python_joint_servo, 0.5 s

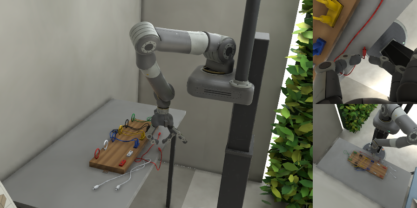R joints -50 76 -30 141 122 51 29, 296 29 44, 1 0 -100, -82 -57 0, 18, tips 0 -22 158, 30 125 157, 0 19 160, -30 125 157. Torso joints 975. Base. Camera -93 1482 851, 26 -89 -37, -95 -30 6
arm.servo_j([-0.879, 1.323, -0.529, 2.455, 2.135, 0.893, 0.508])
arm.gripper.move(0.018)
arm.move_thumb(0.000, -0.022, 0.158)
arm.move_index(0.030, 0.125, 0.157)
arm.move_middle(0.000, 0.019, 0.160)
arm.move_ring(-0.030, 0.125, 0.157)
torso.move(0.975)
base.move(0.000, 0.000, 0.000)

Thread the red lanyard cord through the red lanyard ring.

arm.servo_j([-0.867, 1.382, -0.499, 2.392, 2.150, 0.884, 0.525])
arm.gripper.move(0.020)
arm.move_thumb(0.000, -0.023, 0.158)
arm.move_index(0.030, 0.124, 0.156)
arm.move_middle(0.000, 0.020, 0.160)
arm.move_ring(-0.030, 0.124, 0.156)
